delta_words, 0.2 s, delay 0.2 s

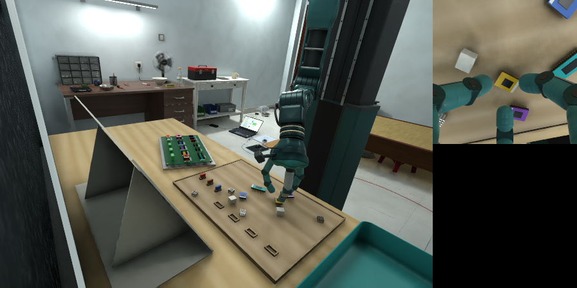R 202 351 512, 0 100 0, 13 0 99, 33, tips 0 -24 152, 22 13 152, -22 13 153. Base. Camera 400, 3 39 92, 100 -7 0

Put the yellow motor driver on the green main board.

R down 17 away 1 close 1t500500500i500501500m501500500 B500500500
